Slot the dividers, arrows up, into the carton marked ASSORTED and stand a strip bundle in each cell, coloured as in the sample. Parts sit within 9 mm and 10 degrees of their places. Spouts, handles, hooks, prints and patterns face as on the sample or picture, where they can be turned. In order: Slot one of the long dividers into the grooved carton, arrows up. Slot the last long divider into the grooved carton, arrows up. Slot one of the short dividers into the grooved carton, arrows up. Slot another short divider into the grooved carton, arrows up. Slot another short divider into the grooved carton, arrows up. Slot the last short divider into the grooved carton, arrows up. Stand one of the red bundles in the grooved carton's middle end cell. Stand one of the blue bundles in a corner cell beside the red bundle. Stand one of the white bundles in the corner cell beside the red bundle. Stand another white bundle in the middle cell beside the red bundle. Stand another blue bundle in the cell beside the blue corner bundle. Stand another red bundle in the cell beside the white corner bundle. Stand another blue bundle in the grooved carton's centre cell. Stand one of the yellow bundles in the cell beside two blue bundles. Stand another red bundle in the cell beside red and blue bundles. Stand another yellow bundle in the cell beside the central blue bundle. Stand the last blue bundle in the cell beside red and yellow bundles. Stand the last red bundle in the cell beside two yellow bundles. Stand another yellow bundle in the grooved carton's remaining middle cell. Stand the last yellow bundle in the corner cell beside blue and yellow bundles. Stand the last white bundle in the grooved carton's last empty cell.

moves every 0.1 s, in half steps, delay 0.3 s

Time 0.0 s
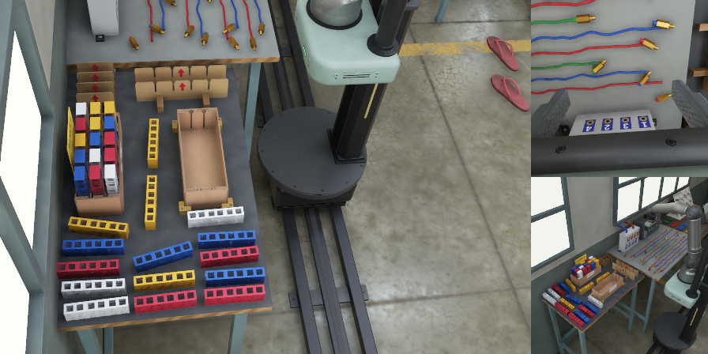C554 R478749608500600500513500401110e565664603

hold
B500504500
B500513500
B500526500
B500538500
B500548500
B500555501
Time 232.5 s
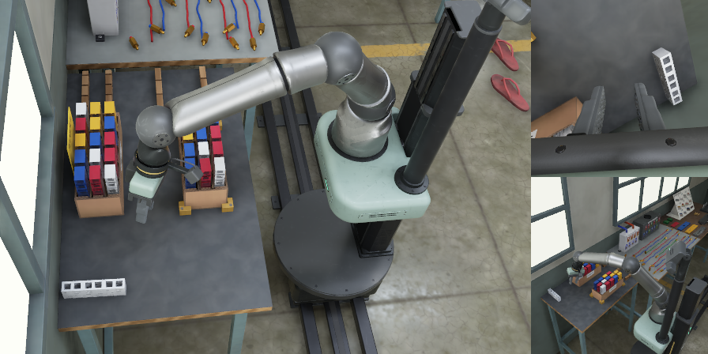C554 R466783418482597483482479404031e558710465

R470552432519480524500
R471556437517482521500
R476550450514486518500
R484536467509490513500
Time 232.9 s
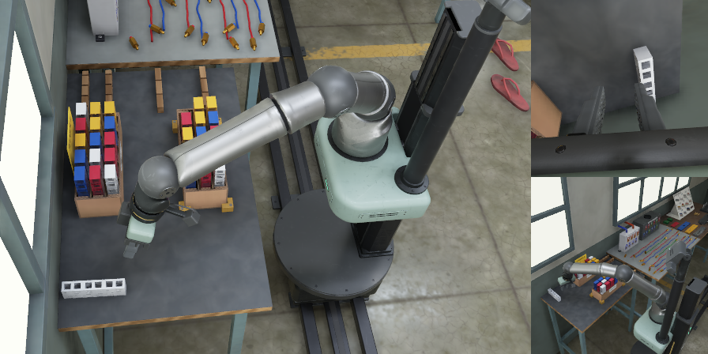C554 R459793403467594492501492400031e556722452

R494518484504494507500
hold
hold
hold
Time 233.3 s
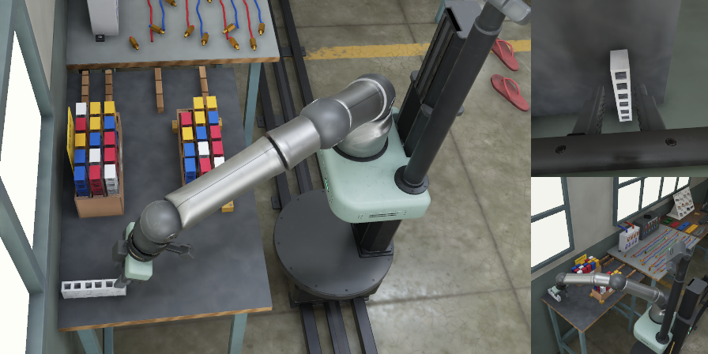C554 R455802395458591497509501400031e555730445

R490512499
R480524497
R484536498
R496538499
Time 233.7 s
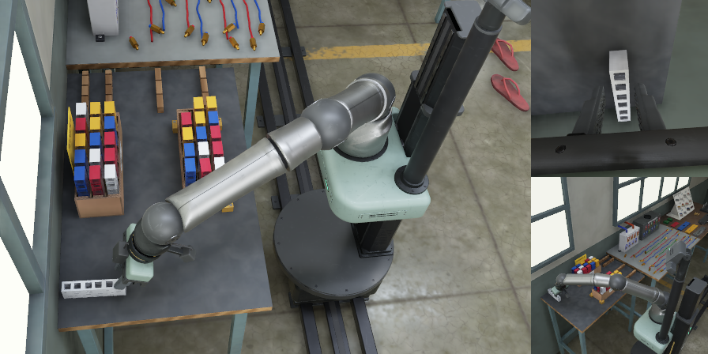C554 R455802395458591496510500400031e554731445

R500538500
R500532500
R500518500
hold
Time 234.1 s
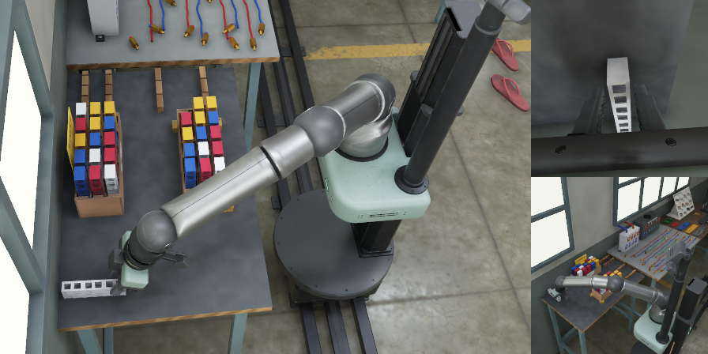C554 R453811395458591496510501400031e552735444

hold
R500500500498500499486
hold
hold
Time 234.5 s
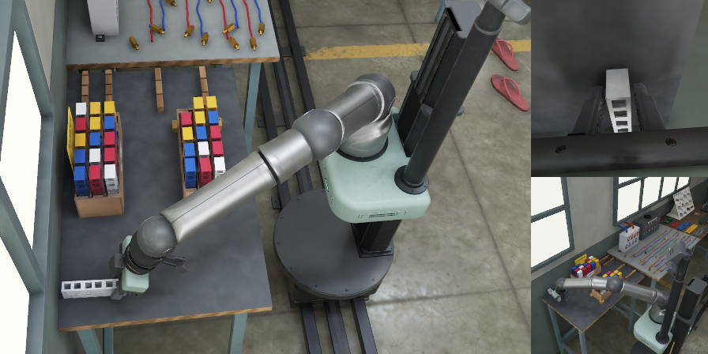C554 R453813395458591496510500400031e552736443

hold
hold
R502500501500500500492
hold
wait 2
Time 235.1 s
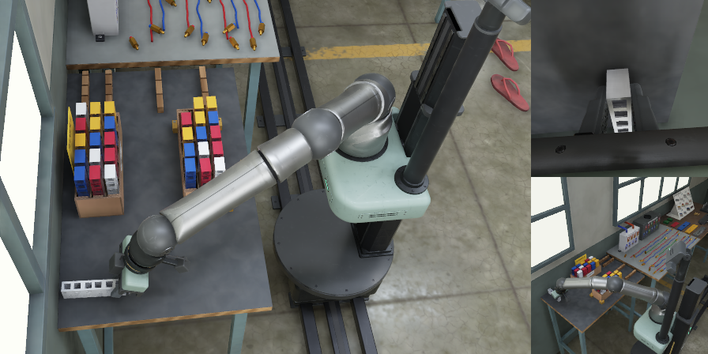C554 R453813395458591496509500400022e552736444

R499470502
R500440506499502498500
R507422527492510490500
R514424547488516482500e506448539
R521424561483518479500
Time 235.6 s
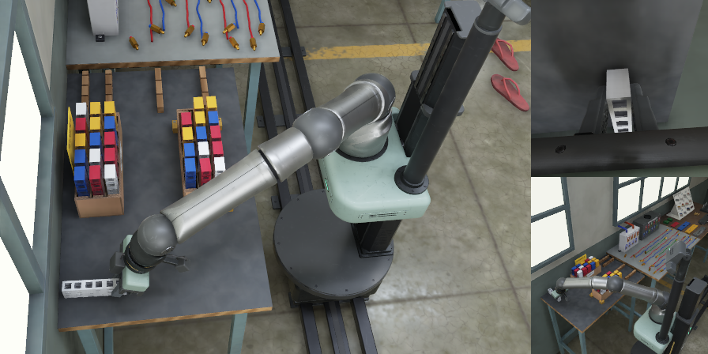C554 R453808395458591495509499400022e552733445

R522430566481520476500
R522432568482522475500
R522432566482522475500
R520432565481520476500
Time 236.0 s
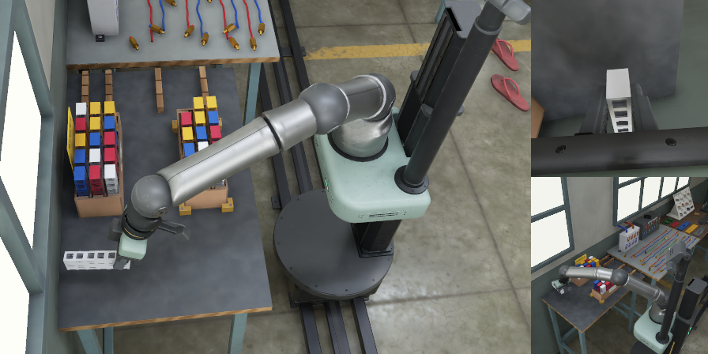C554 R457792406470595490497488401022e553720456

R520432565481520476500
R521434563482522475500
R521438563482520475500
R521446563483520477500
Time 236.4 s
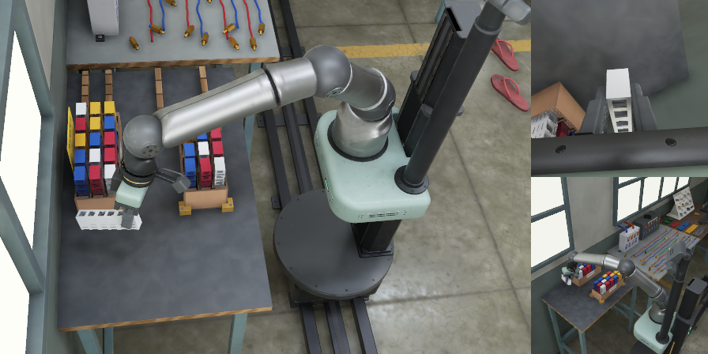C554 R461776421485597480477477405022e553710469

R521454563483520477500
R519462563481520476500
R518470565481520476500
R519476563481522476500
